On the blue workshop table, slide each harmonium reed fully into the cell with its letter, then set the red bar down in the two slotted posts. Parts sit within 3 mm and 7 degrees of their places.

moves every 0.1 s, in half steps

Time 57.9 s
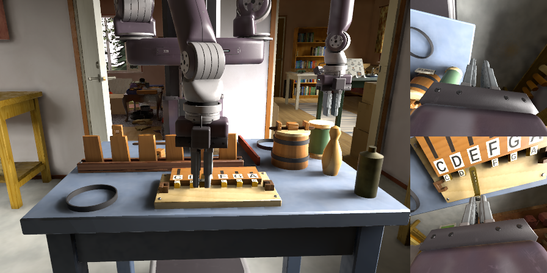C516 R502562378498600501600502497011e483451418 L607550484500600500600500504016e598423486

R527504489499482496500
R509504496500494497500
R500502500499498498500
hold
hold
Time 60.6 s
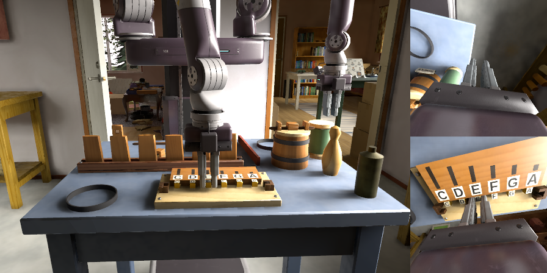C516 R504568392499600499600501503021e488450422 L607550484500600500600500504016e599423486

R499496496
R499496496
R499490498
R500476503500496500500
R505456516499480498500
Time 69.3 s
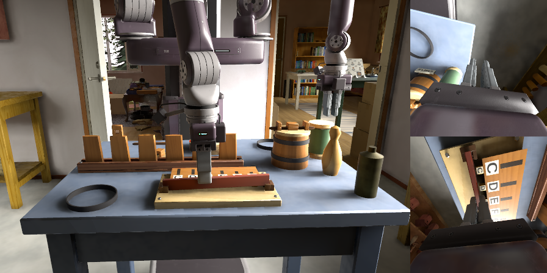C516 R502565391502600501498499600008e484448421 L607550484500600500600500504016e598423486

R500508503
R500508503500500503500
hold
hold
hold
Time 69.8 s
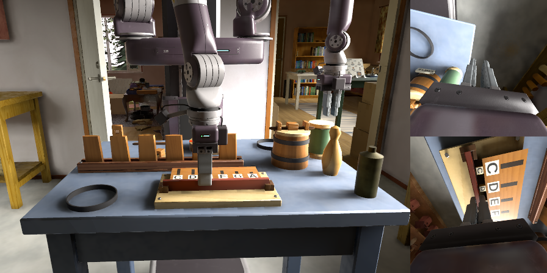C516 R502566391499600501497499600008e486449422 L607550484500600500600500504016e598423486

R498502501502500499516
R498498501
hold
R498494501
R498486501
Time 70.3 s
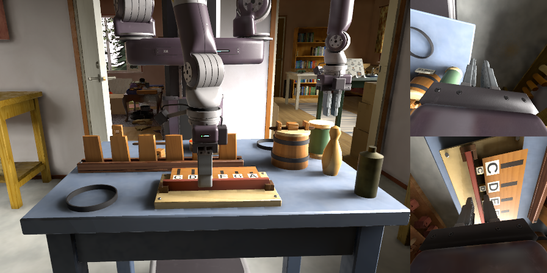C516 R502566391500600502497498600024e485449422 L607550484500600500600500504016e598423486

R498472501
R498450501
R497430502
R498418501
R498416501500500500536
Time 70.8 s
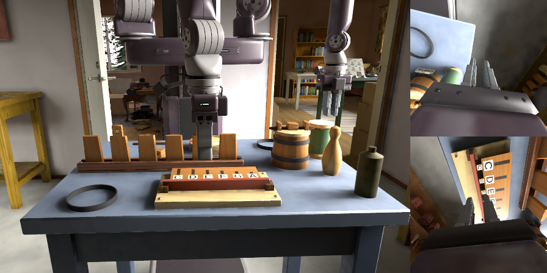C516 R502549390500600501497499600025e484436424 L607550484500600500600500504016e598423486

R498430501
R498446501
R498466501
R497484502
R498494501
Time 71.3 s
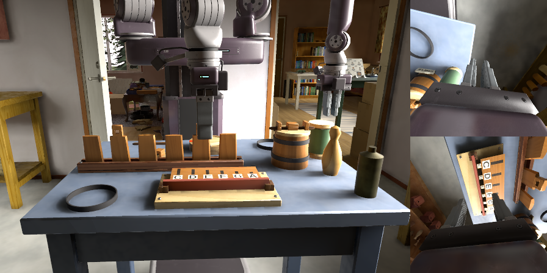C516 R502539391500600501497499600060e482426428 L607550484500600500600500504016e598423486

hold
hold
hold
hold
hold
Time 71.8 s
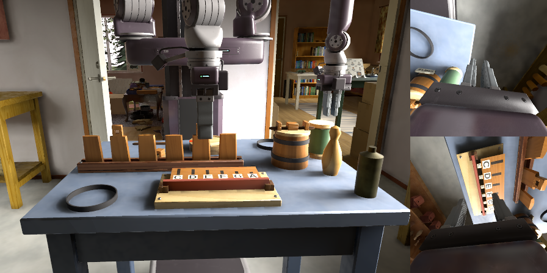C516 R502539391500600501497499600060e482426428 L607550484500600500600500504016e598423486

hold
hold
hold
hold
hold
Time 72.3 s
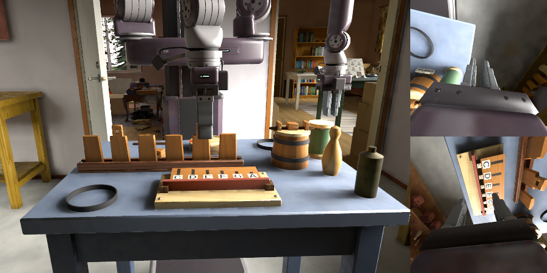C516 R502539391500600501497499600060e482426428 L607550484500600500600500504016e598423486

done
